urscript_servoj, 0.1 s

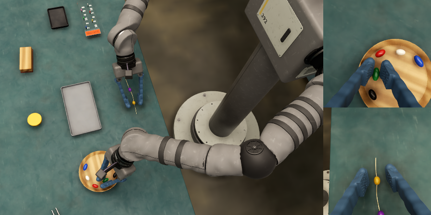R joints 64 32 -79 86 -105 66 -62, 561 -7 21, 1 61 -79, 100 -2 0, 29. L joints 92 26 -120 69 -122 58 54, 746 241 29, 46 11 -88, 24 -97 0, 10. Camera 752 478 1203, -22 -34 -92, -94 33 10
servoj([1.1093, 0.5508, -1.3722, 1.5066, -1.8303, 1.1478, -1.0837]) # right
rq_move(196) # right
servoj([1.6074, 0.4616, -2.1026, 1.2102, -2.1242, 1.0098, 0.9499]) # left
rq_move(234) # left

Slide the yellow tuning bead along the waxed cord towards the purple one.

servoj([1.0023, 0.5874, -1.2845, 1.5160, -1.7313, 1.0455, -1.1527]) # right
rq_move(210) # right
servoj([1.6521, 0.5084, -2.1010, 1.3174, -2.1317, 0.9914, 0.9020]) # left
rq_move(239) # left
